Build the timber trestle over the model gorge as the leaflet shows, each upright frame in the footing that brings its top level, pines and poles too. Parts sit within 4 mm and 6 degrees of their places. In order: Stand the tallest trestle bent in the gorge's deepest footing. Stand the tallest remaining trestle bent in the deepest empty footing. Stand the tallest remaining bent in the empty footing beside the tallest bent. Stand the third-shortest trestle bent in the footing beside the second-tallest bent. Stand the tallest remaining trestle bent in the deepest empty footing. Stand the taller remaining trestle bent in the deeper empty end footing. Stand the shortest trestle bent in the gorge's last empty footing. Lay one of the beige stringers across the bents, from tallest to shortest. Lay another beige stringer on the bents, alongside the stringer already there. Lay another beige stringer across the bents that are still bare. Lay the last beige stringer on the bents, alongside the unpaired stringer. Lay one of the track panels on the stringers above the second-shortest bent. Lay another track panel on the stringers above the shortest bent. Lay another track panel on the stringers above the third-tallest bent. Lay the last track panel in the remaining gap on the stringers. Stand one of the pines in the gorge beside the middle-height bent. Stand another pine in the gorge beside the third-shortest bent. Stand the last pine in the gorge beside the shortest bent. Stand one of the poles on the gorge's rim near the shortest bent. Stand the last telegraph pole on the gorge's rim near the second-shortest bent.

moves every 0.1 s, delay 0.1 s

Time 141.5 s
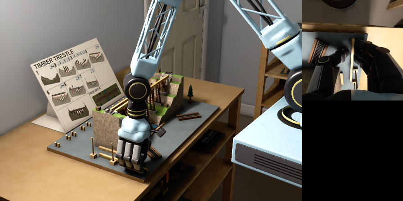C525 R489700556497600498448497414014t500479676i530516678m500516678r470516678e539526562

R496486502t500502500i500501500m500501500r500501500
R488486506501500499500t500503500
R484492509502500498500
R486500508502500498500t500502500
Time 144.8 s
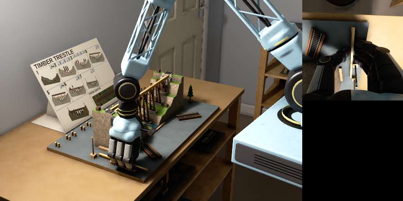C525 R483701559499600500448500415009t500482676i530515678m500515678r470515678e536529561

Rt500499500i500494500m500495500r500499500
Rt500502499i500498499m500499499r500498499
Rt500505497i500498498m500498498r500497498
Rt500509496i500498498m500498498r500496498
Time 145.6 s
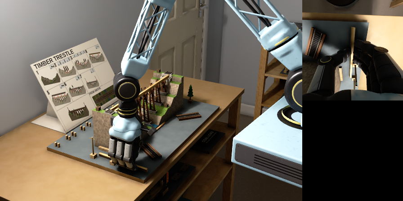C525 R483700559499600500448500415004t500485675i530512678m500512678r470511678e536528561

R501469500
R500461501e527478494
R501456502
R501451504
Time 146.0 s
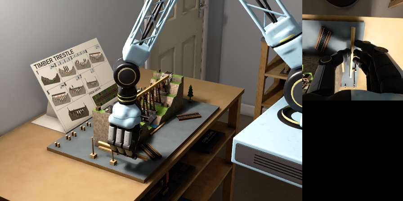C525 R483686559499600501448500415004t500485676i530512678m500512678r470511678e546520559

R502449507500501500500
R502452509499504500500
R502459510499508500500
R501469511498513500500
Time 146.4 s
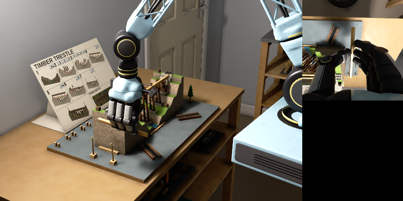C525 R484665561498600500446499416004t500485676i530512678m500512678r470511678e562510557

R502477510498517501500
R502481509498518501500
R503482510498518501500
R503484511498519502500
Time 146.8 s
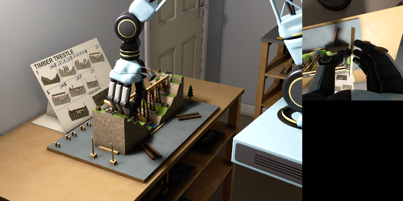C525 R484654565497600498428496430004t500485676i530512678m500512678r470511678e570506554

R503485511498519502500
R503485511499518502500
R503486512499518502500
R503488513499519503500
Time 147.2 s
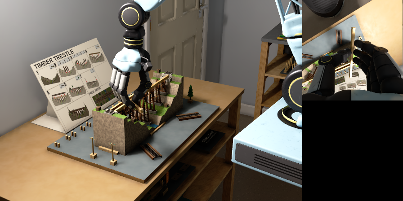C525 R485647570493600497412492453004t500485676i530512678m500512678r470511678e576503552

R504489514499519503500
R504490513499518502500
R504491513500518502500
R504492514500519503500
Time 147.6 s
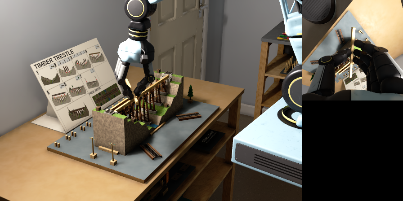C525 R487642576488599498403488480004t500485676i530512678m500512678r470511678e581501550

R504493514500519503500
R504494515500518503500
R503495515501518503500
R504495515501519502500
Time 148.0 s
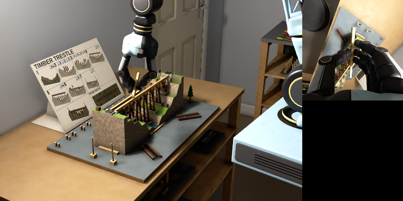C525 R489639582484599501402484508004t500485676i530512678m500512678r470511678e585500548

R504496513501519502500
R504498514501518503500
R504498514501518503500
R504499514502519502500
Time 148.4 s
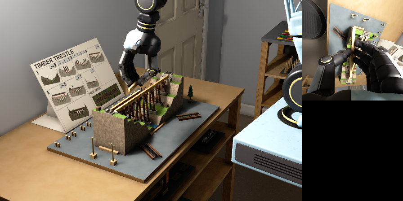C525 R490637589481598507409480535004t500485676i530512678m500512678r470511678e587499547

R503499514502519502500
R503500514502518502500
R504500514502518502500
R504501514502519502500
